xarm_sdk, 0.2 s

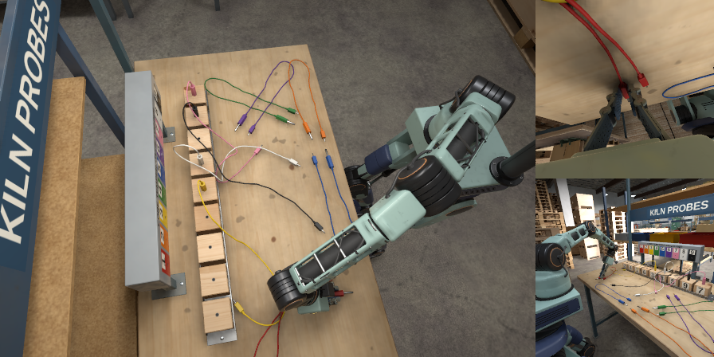R 430 360 24, -54 3 -84, -6 -100 0, 16. Base. Camera 664 421 1008, -10 -40 -91, -99 16 4
arm.set_servo_cartesian([430.0, 360.0, 24.1, 180.0, 32.9, -3.3])
arm.set_gripper_position(98)
base.move(0.0, 0.0, 0.0)

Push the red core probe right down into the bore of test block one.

arm.set_servo_cartesian([430.0, 360.1, 44.9, 180.0, 32.8, -3.4])
arm.set_gripper_position(3)
